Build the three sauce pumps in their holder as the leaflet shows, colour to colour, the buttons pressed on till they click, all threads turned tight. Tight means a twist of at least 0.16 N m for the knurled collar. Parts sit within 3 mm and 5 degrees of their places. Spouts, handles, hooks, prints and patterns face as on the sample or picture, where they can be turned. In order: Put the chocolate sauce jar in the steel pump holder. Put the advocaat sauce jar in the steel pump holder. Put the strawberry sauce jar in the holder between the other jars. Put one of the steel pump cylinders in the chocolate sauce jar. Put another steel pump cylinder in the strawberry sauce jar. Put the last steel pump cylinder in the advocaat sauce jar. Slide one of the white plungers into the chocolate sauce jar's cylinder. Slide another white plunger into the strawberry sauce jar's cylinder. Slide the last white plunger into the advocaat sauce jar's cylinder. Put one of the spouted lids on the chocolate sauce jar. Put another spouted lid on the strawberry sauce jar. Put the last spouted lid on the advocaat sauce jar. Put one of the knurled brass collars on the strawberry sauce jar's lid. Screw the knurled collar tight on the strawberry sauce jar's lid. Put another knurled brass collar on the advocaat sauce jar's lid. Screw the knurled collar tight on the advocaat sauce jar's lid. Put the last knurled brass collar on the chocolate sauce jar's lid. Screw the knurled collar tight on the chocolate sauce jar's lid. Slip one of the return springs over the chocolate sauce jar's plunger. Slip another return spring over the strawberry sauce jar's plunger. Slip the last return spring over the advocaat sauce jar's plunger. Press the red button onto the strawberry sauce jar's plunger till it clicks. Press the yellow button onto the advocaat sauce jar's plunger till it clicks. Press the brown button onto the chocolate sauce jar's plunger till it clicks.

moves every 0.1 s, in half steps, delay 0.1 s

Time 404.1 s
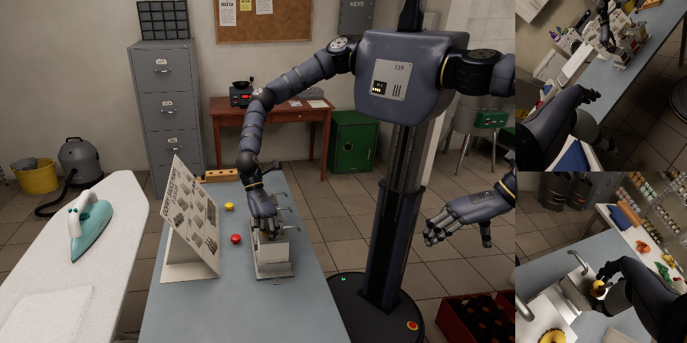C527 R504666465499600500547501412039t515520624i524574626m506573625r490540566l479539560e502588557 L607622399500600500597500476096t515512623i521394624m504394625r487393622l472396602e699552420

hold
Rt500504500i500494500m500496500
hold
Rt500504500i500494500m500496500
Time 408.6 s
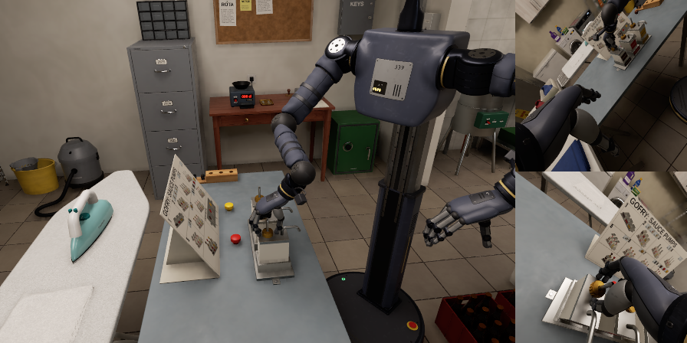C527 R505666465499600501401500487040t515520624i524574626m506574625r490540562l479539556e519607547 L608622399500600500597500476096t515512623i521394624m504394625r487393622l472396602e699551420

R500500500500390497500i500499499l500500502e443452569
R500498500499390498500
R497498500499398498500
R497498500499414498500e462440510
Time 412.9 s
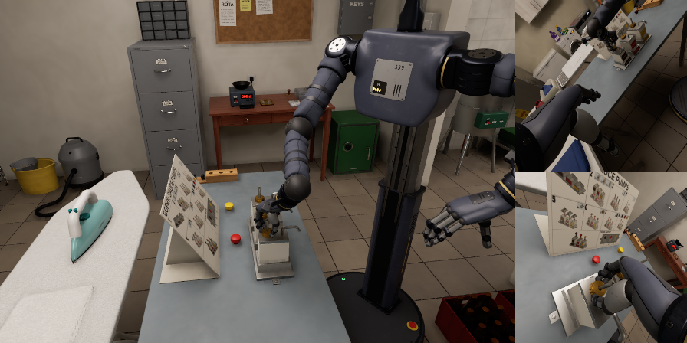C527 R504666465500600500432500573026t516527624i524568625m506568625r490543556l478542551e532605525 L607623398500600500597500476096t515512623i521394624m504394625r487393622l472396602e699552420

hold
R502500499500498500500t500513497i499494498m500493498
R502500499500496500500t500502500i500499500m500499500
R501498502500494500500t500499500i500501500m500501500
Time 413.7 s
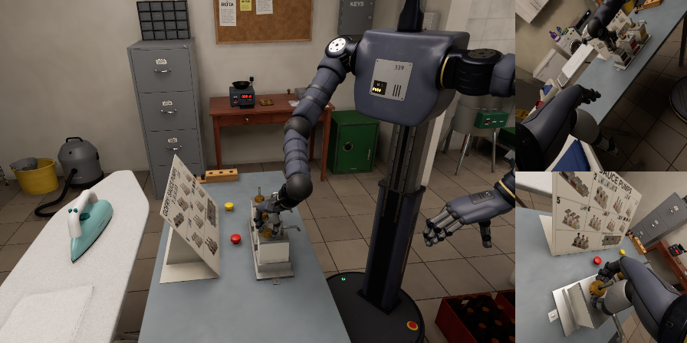C527 R505666465500600500426500568032t516524624i524571625m506572625r490543556l478542551e531605526 L607622399500600500597500476096t515512623i521394624m504394625r487393622l472396602e699552420

R498500501500416500500t500497500r500500503l500498504
R500500503499398498500t499498500r500499504l500499503e437496587
R500500503499390498500t499498500r500498507l501498506
R500500503500390500500r500499504
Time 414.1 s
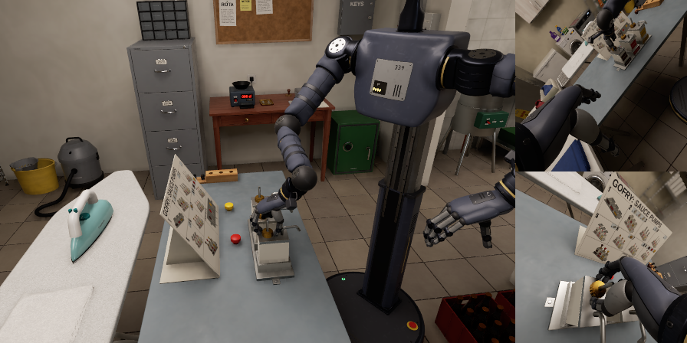C527 R505666464500600501401500515038t516521624i524573625m506574625r490542559l478540554e522607540 L608622398500600500597500476096t515512623i521394624m504394625r487393622l472396602e699552420

R501500502500390500500r500501503l500500503e440464582
R500498500499390498500r500500502l500500502
R499498498499390498500r500500502e448444560
R497498500499396498500
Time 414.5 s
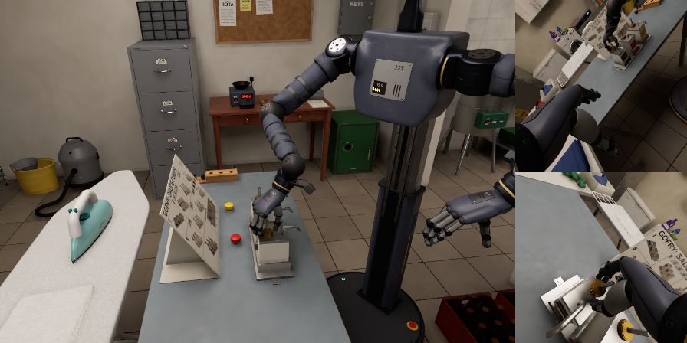C527 R505666465499600502422501437039t515520624i524574625m506574625r490541564l478539558e509600558 L608622399500600500597500476096t515512623i521394624m504394625r487393622l472396602e699552420

R497498500499412498500r500499501l501500501
R497498500497424497500r500499501
R496498498499432498500
R495496497499442498500m501500500e476440470
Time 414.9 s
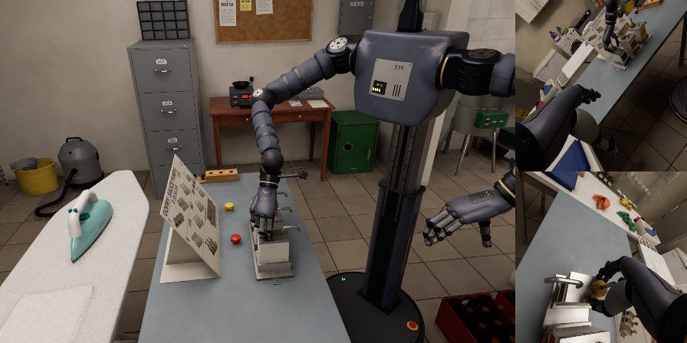C527 R505667465499600501480501402039t515520624i524574625m506574625r490540565l479539559e501588563 L607622399500600500597500476096t515512623i521394624m504394625r487393622l472396602e699552420

R495496497499450498500
R496496498498462501500
R500498500500480500500
hold
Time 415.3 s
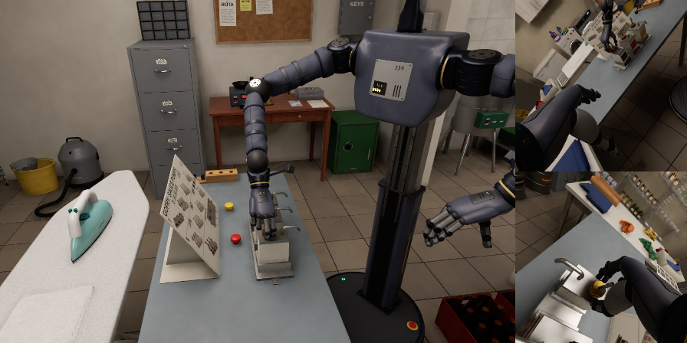C527 R504666465499600500518500402039t515520624i524574625m507574625r490540566l479539560e498579558 L608622398500600500597500476096t515512623i521394624m504394625r487393622l472396602e699552420

hold
R500500500
Rt500505500i500495500m500495500
hold
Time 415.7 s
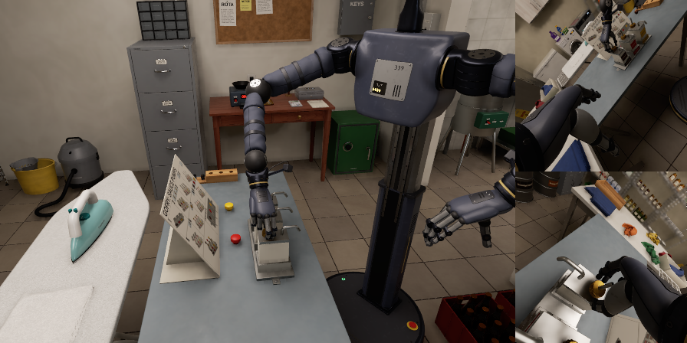C527 R504666465499600500520501402039t515520624i524573625m507574625r490540566l479539560e498579557 L608622399500600500597500476096t515512623i521394624m504394625r487393622l472396602e699552420

Ri500495500m500495500
Rt500499500i500495500m500495500
Ri500495500m500499500
Rt500507499i499497499m499497499
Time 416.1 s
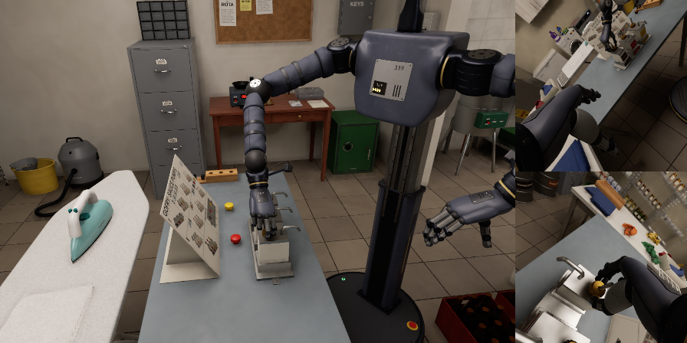C527 R504666465499600500520501402031t515522624i524567626m507568626r490540566l479539560e498579557 L607622399500600500597500476096t515512623i521394624m504394625r487393622l472396602e699552420

Rt501517496i499495498m499494497r500500497l500500498
Rt502521495i498493498m499492497
R500500500500508500500i499492498m500492497r500500497l501500497
R500500500500526500500i499491498m500491497r500500497l501501497e499498508
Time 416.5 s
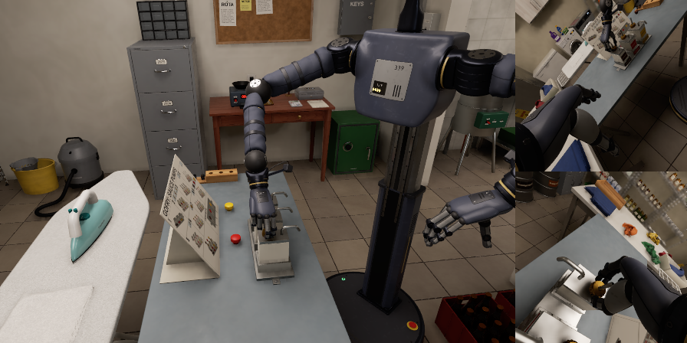C527 R504666465500600501519501402027t515525624i524567625m506567625r490540563l479539558e498579557 L607622399500600500597500476096t515512623i521394624m504394625r487393622l472396602e699552420

R501500502500542500500
R501500502500552500500r500500497l500500498
R501500502500560500500t502516496i499492498m500492497r500500497l500500498
R500500500500566500500t503519495i498491498m500491497l500500498
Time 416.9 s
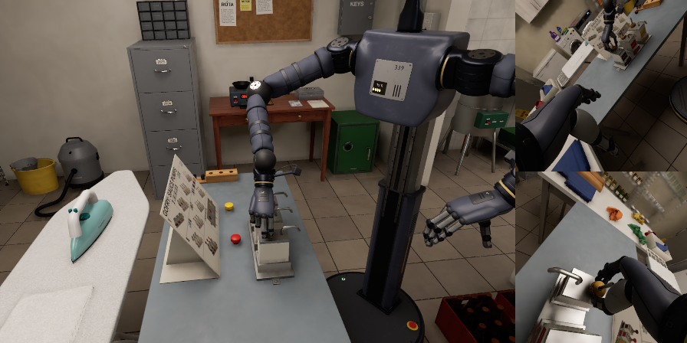C527 R505666465500600501488501401027t514526624i524567625m506568625r490540560l479540555e499582560 L607622398500600500597500476096t515512623i521394624m504394625r487393622l472396602e699552420

R500500500498574501500t503522493i498489497m500489496r500501498l500501498
R500500500498592501500r500501498l500501498
R500500500500610500500e547562460
R500500500501616502500t503521494r500501499l500501499
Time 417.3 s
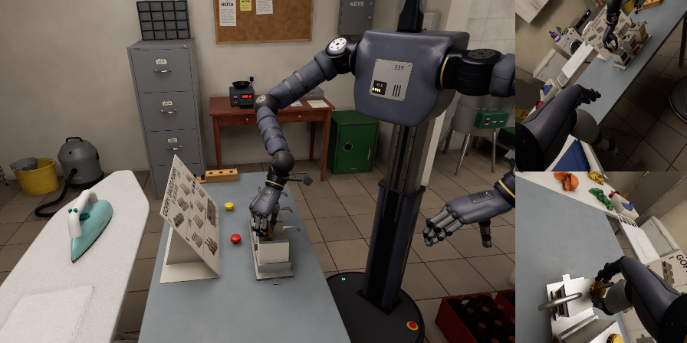C527 R505666465500600500432500426026t514526624i524567625m507568625r490541557l478541552e505595561 L607622399500600500597500476096t515512623i521394624m504394625r487393622l472396602e699552420

R500500500501616502500e557544418
R502500499502618499500
R500500500502618499500r499501499
R501500502503616500500e566510400
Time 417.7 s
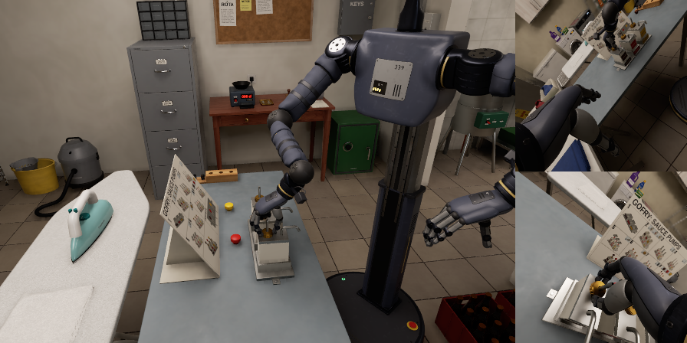C527 R504666465501600499400501505026t514526624i524566625m507568625r490542556l478542551e517605546 L607622399500600500597500476096t515512623i521394624m504394625r487393622l472396602e699551420

R503500500503608500500
R503500500503590500500t503517496i499492498m499491497r500501500
R503500500502564499500t503516496e530478442
R503500503500532500500
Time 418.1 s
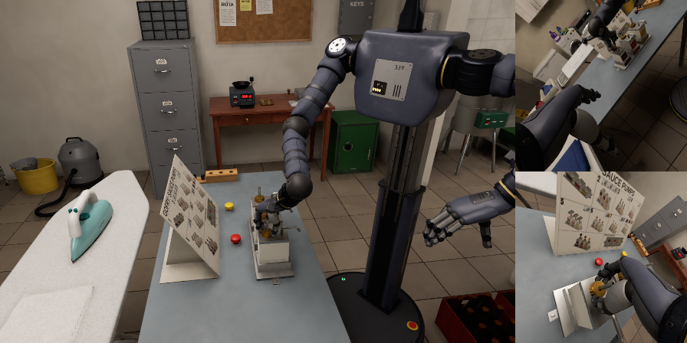C527 R504666464500600500429500571027t515526624i524567625m506568625r490543556l478542551e530605527 L607623398500600500597500476096t515512623i521394624m504394625r487393622l472396602e699552420

Rt503517495
Rt503519494i498490497m500490496
Rt502522493i498489496m500489496
Rt501513497i499493498m500493498
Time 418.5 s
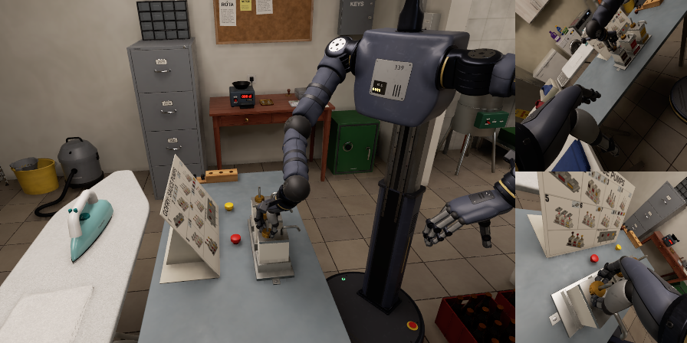C527 R504666465500600500436500577026t516526624i524567625m506568625r490543556l478542551e532603523 L607622399500600500597500476096t515512623i521394624m504394625r487393622l472396602e699552420

Rt500502500i500499500m500499500
R503500500500494500500t500499500i500501500m500501500
R501500502500490500500t500498500i500502500m500503500
R501500502500480500500t500497500i500503500m499503500
R500500500500462500500t499495500i500506500m500505500r500499501l500499501
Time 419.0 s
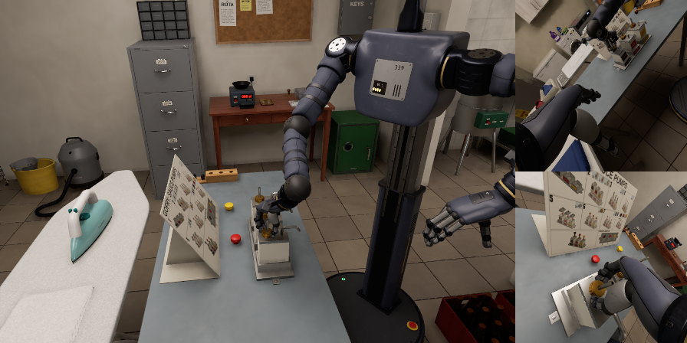C527 R505666465500600500431500573032t516523624i525569626m506570625r490543556l478542551e531604524 L608622399500600500597500476096t515512623i521394624m504394625r487393622l472396602e699552420

R497500500500438500500t499496500i499505500m500503500r500500503l500498504
R498500501500412500500t499498500i499503500r500499504l500499503e445504572
R500500503500394500500i499500500r500498507l501499505
R500500503499386498500l501499504
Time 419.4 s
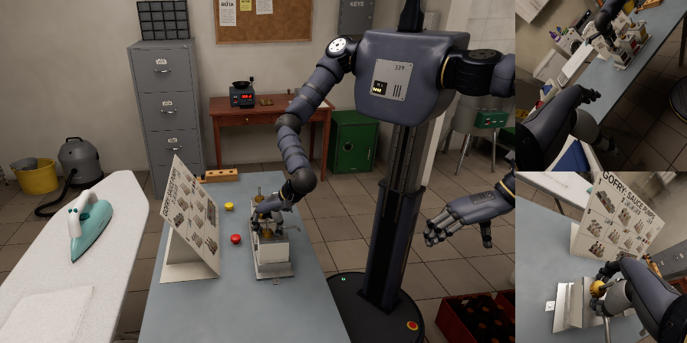C527 R505666464500600501404500527040t515520624i524574626m506574626r490542560l478540554e524606535 L608623398500600500597500476096t515512623i521394624m504394625r487393622l472396602e699552420

R500500503499386498500r500499505l501499504e435470591
R501498502500386500500r500500502
R500498500500384500500r500500502e444450574
R499500498499384498500r500500501
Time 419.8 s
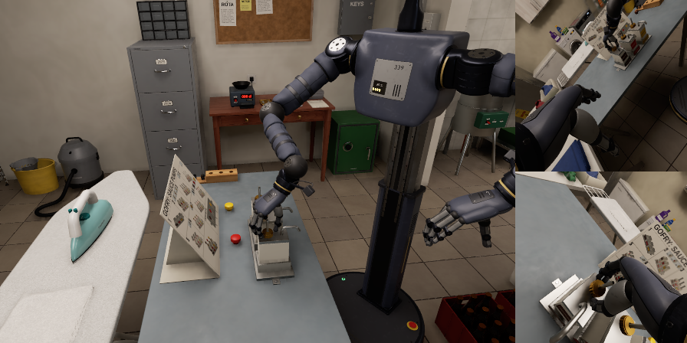C527 R505667465499600501417500445040t515520624i524574626m506574626r490540565l479539559e510600554 L607622399500600500597500476096t515512623i521394624m504394625r487393622l472396602e699552420

R497498500499392498500
R497498500499410498500e463436512
R496496498497436497500
R495496497499470498500
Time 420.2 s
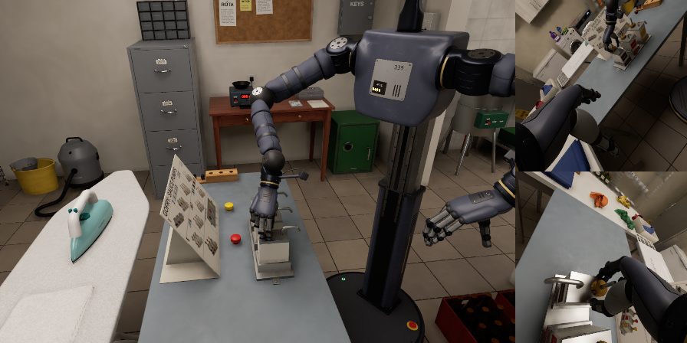C527 R505667466499600501476501403040t515520624i524574626m506574626r490540566l479539559e501588562 L607622399500600500597500476096t515512623i521394624m504394625r487393622l472396602e699552420

R496496495499492498500
hold
hold
Rt500505500i500495500m500494500
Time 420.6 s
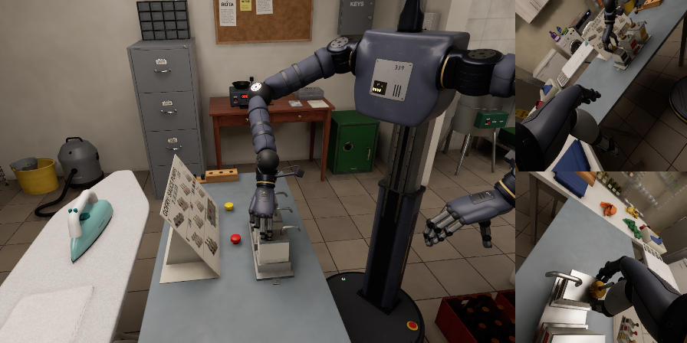C527 R505666465500600500484500401040t515520624i524574626m506574626r490540566l479539559e499584561 L608622399500600500597500476096t515512623i521394624m504394625r487393622l472396602e699552420

hold
Rt500505500i500494500m500494500
Rt500504500i500494500m500499500
Rt500499500i500494500
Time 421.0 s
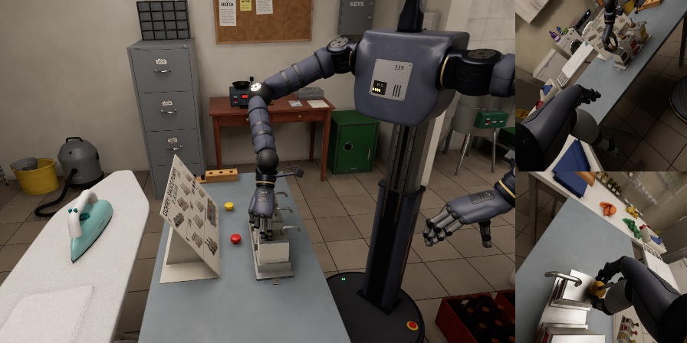C527 R504666465500600500484500401030t515524624i524568626m506569626r490540566l479539559e499584561 L607622399500600500597500476096t515512623i521394624m504394625r487393622l472396602e699552420

Rt500506499i500497499m500496499
Rt501514497i499494498m500492497r500500497l500501498
Rt501515496l501500497
R501500502500508500500t501516496i499493498m500492497r500500497l501500497
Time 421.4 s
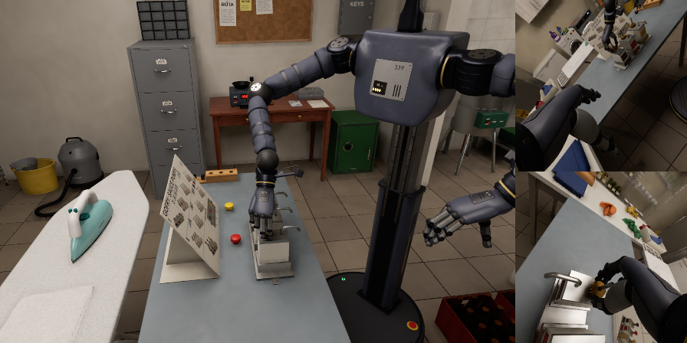C527 R505666465500600500484500401027t515525624i524567625m506567625r490540564l479539558e499584561 L608622399500600500597500476096t515512623i521394624m504394625r487393622l472396602e699552420

R501500502500528500500r500500497l501501498
R501500502500554500500t502515496r500500497l501500498
R500500500501580502500t503516496i499493498m499491497r500500497l500500498e531554493
R500500500501598502500t503518495i498491498m499490497r500500497l500500498
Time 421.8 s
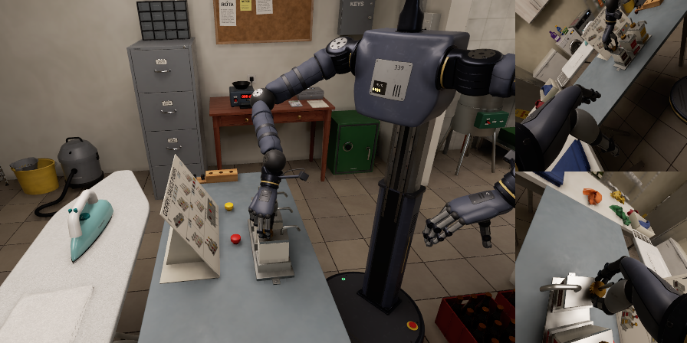C527 R505667465500600501456501410027t514526624i524566625m507568625r490540561l479540555e502589562 L607622399500600500597500476096t515512623i521394624m504394625r487393622l472396602e699552420

R500500500498606501500t503520494i498490497m499489496l500500498
R500500500498606501500t503521494r500501497l500501498e548546438
R500500500501606502500m500489496
R500500500503606500500l500501499
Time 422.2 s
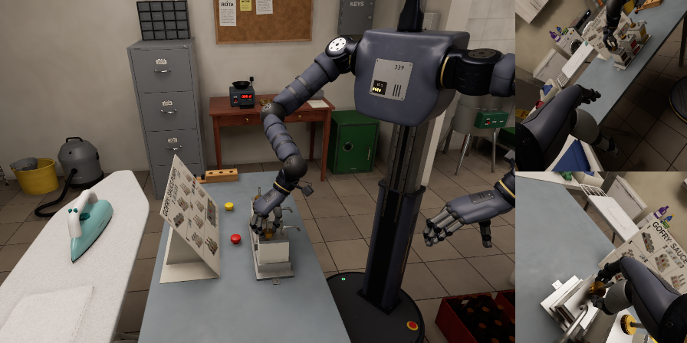C527 R504666465500600499406500466026t515526624i524566625m506567625r490541558l479540552e511601554 L608622399500600500597500476096t515512623i521394624m504394625r487393622l472396602e699552420

R500500500503606500500e559522414
R500500500503606500500r499501499l500501499
R500500500500606500500
R501500502500598500500
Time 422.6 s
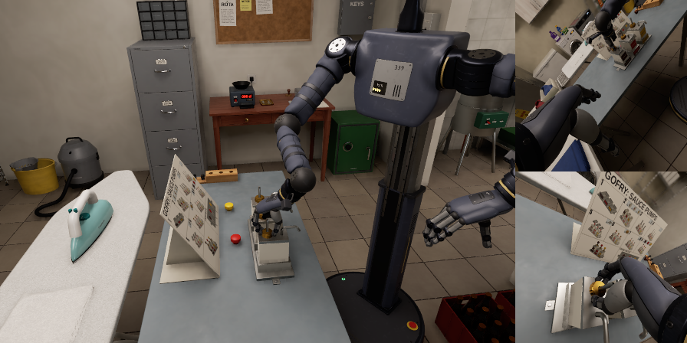C527 R504667465501600500410501544026t515526624i524566625m506567625r490541556l478541551e524606536 L608622399500600500597500476096t515512623i521394624m504394625r487393622l472396602e699552420

R504500502503580500500r500502499e533468427
R504500502503558500500e513460446
R501500502500530500500
hold
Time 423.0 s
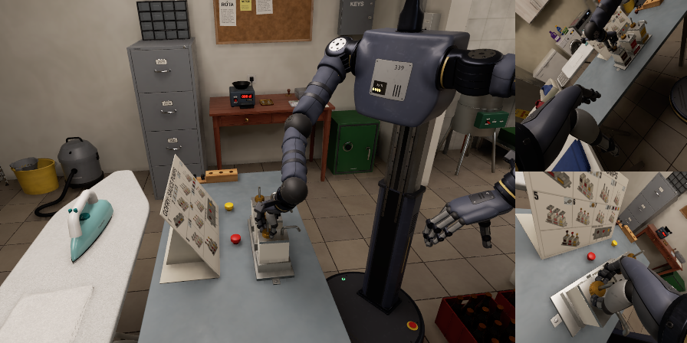C527 R504667465500600501446500584026t516526624i524567625m506567625r490543556l478542551e532601520 L607622398500600500597500476096t515512623i521394624m504394625r487393622l472396602e699552420

hold
R501500502500496500500t500513497i499493499m500493498
R500500500500494500500t500502500i500499500m500499500e491496505
R500500500500490500500t500499500i500501500m500501500e486496508
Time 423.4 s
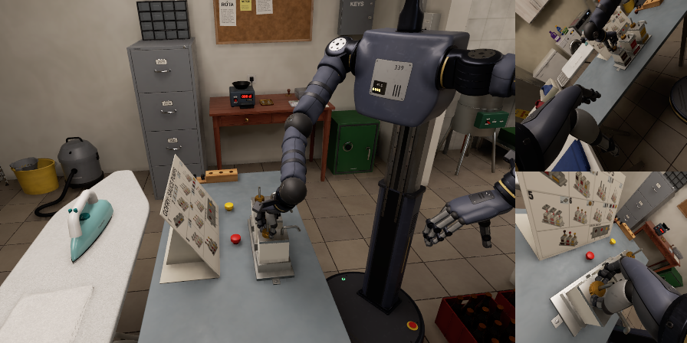C527 R504667465500600500446500584027t516526624i524567626m507568626r490543556l478542551e532600519 L607622399500600500597500476096t515512623i521394624m504394625r487393622l472396602e699552420

R501500502499482498500t500498500i500502500m500503500e484502515
R501500502499470498500t499497500i500503500m500504500
R500500500500454500500t499495500i500505500m500505500r500499501l500499501
R498500501500432500500t499496500r500499502e457506552
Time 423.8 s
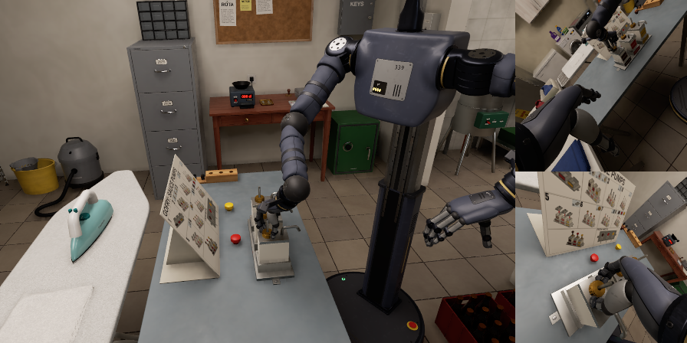C527 R505667465501600500432500574034t516522625i524570626m507571626r490543556l478542551e529600523 L608622399500600500597500476096t515512623i521394624m504394625r487393622l472396602e699552420

R498500501500412500500t499498500r500498506l501498505
R500500503500404500500r500499504l501499504
R501500502499406498500r500499507l501498504
R501500502499420498500r500499505l500500504
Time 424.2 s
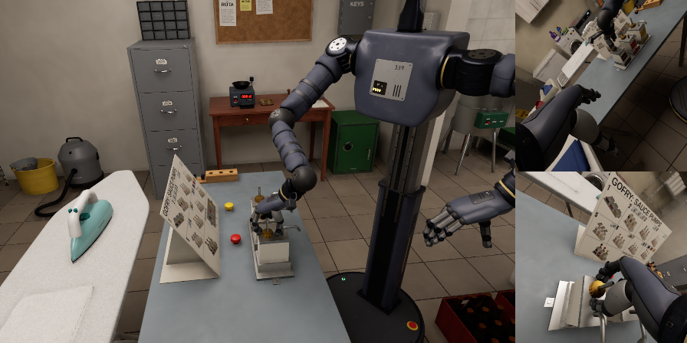C527 R505667465500600501402500517040t515520625i524574626m507574626r490541561l479540555e518601536 L607622399500600500597500476096t515512623i521394624m504394625r487393622l472396602e699552420

R500500500500438500500r500499503l500500504
R500500500500466500500r500500502l500500502
hold
hold
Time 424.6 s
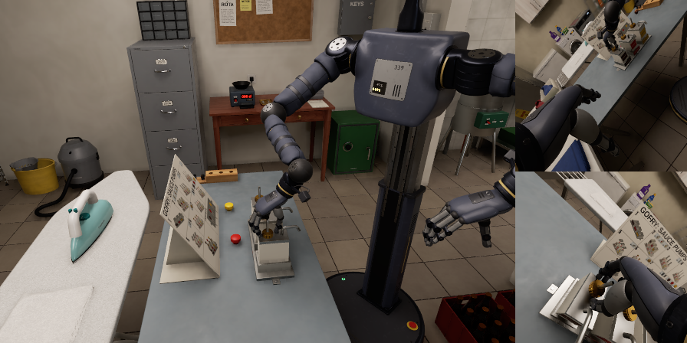C527 R505667465500600501402500480040t515520625i524574626m507574626r490540565l478539559e511599546 L607622399500600500597500476096t515512623i521394624m504394625r487393622l472396602e699552420

hold
Rt500505500i500494500m500495500
Rt500506500m500494500
Ri500493500m500494500
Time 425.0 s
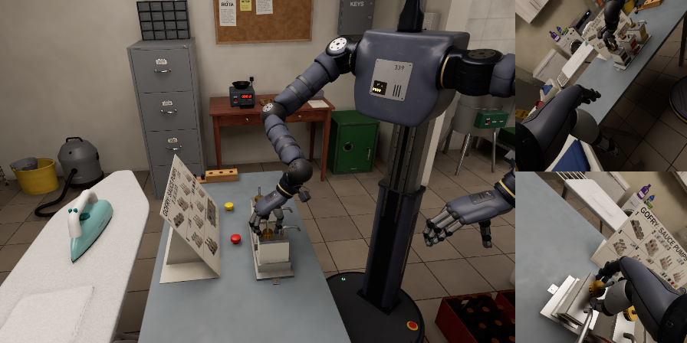C527 R505667465500600501402500480034t515522625i524571626m507572626r490540566l478539559e511599547 L608622399500600500597500476096t515512623i521394624m504394625r487393622l472396602e699552420

Rt500505500i499498500m500494500
Rt500501499i499497499m500498499
Rt500509498i499493498m500495498r500500499
Rt501517495i499489497m499492496r500500497l501501498
Ri499490498
R502498499500502500500r500500497l501501497
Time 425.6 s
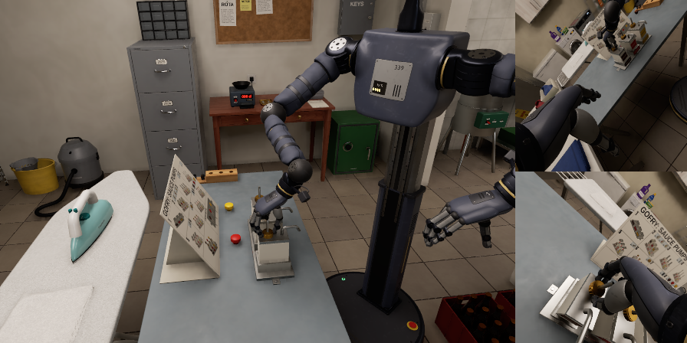C527 R504667465500600501402500480027t515526624i524568626m506568625r490540565l479539559e511599547 L607622399500600500597500476096t515512623i521394624m504394625r487393622l472396602e699552420

R502498499500518500500i498489497r500500497
R502498499500540500500t502516496r500500497l500500498
R500500500500566500500m500492498r500500497l500500498
R502498499500586500500t504519495i498488497m500491497r500500497l500500498e547514434
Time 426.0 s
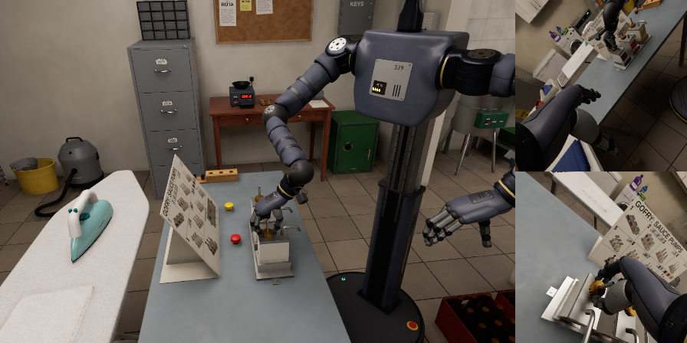C527 R504667465500600501400500495026t514526624i524568626m506567625r490540561l479540555e514600543 L607622399500600500597500476096t515512623i521394624m504394625r487393622l472396602e699552420

R502498499500594500500t504522494i498488497m500490497l500501498
R502498499501596502500t504522493i498487496r500501497l500501498
R500500500501596502500l500501498e554484420
R500500500500592500500e538460420
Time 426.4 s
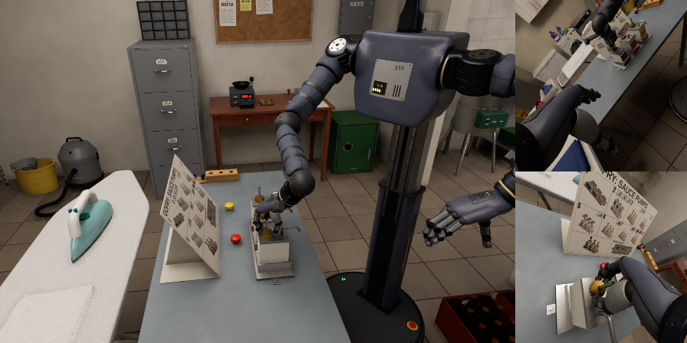C527 R505667465501600500418500558026t514527624i524568626m506567625r490541558l479541553e525603529 L608622399500600500597500476096t515512623i521394624m504394625r487393622l472396602e699552420

R500500500500578500500r499501499l500501499e526450430
R501500502500560500500e522456444
R498500501500534500500
R498500501500512500500
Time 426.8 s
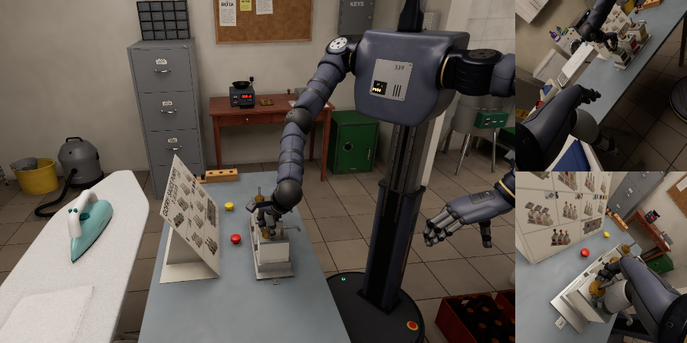C527 R505667465500600500464500593026t514527624i524568626m506566625r490542556l478542551e532594514 L608622399500600500597500476096t515512623i521394624m504394625r487393622l472396602e699552420

hold
hold
R500500500500498500500t503517495i499490497m500493497r500501500
R500500500500496500500t501506499i500497499m500498499e491498505
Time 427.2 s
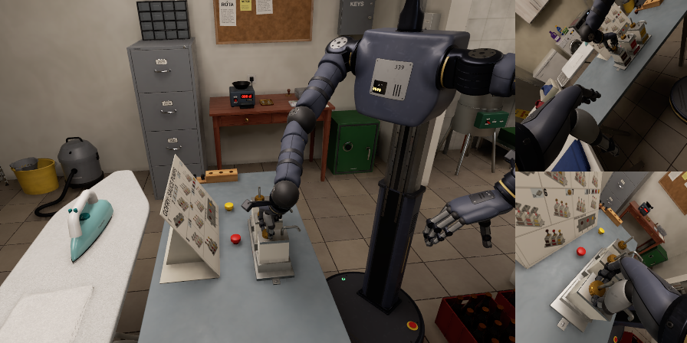C527 R505667465500600500469500595026t514527624i524567625m506566625r490542556l478542551e533592512 L608622399500600500597500476096t515512623i521394624m504394625r487393622l472396602e699551420

R500500500500492500500t500499500i500501500m500501500r500499500e486498508
R498498501500484500500t500498500i499502500m500502500r500499500e480500513
R498498501500470500500t499497500i499503500m500503500e470498524
R498500501500452500500t499496500i500504500m500504500
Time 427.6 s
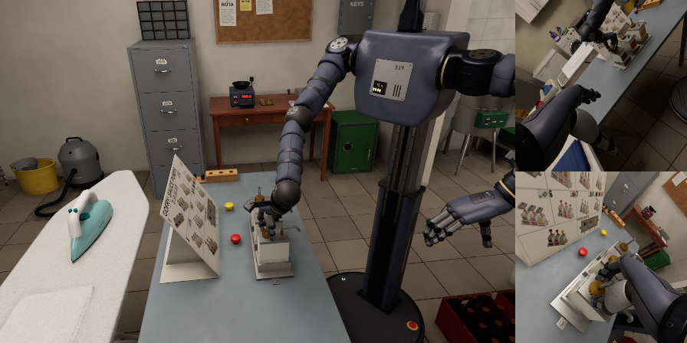C527 R505667465500600500463500593030t515525624i524570626m506568625r490542556l478542551e530592514 L608622399500600500597500476096t515512623i521394624m504394625r487393622l472396602e699552420

R501500502500428500500t500496500m500506500r500500503l501498502e448500550
R501500502500408500500i500502500m500504500r500499504l500499503
R500500503500398500500r500499507l501498505
R500500503500396497500l500499503
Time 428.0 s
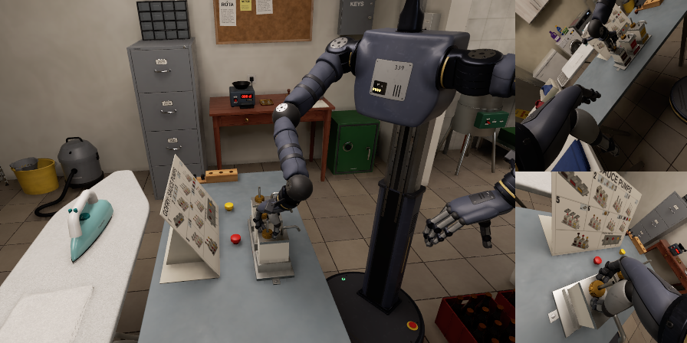C527 R504667465500600500422500562039t515520624i524574626m506574625r490541559l478541553e520592524 L608623399500600500597500476096t515512623i521394624m504394625r487393622l472396602e699552420

R501498502499398498500r500500504
R501498502500400500500r500500502l500500502
R501500502500414500500m501500500r500500502e457468555
R500500500499434498500
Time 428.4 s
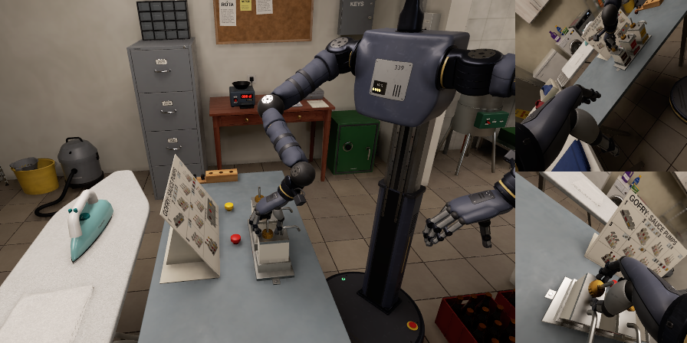C527 R505667465500600501401500490039t515520624i524574626m506574625r490540564l478540556e508588539 L607622399500600500597500476096t515512623i521394624m504394625r487393622l472396602e699552420

R502500499499464498500r500500501l500500502
R500500500500488500500
Rl501500501
hold
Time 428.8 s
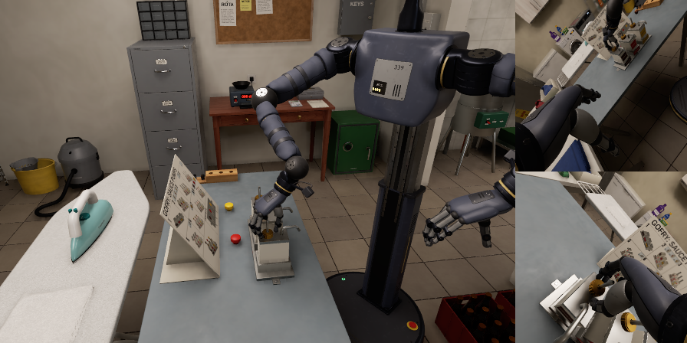C527 R505667465500600501409500459039t515520624i524574626m507574625r490540566l478539559e503584545 L607622399500600500597500476096t515512623i521394624m504394625r487393622l472396602e699552420

Rt500504500i500495500m500496500
Ri500494500m500495500
Rt500504500i500494500m500495500
Rt500504500i500500499m500495500
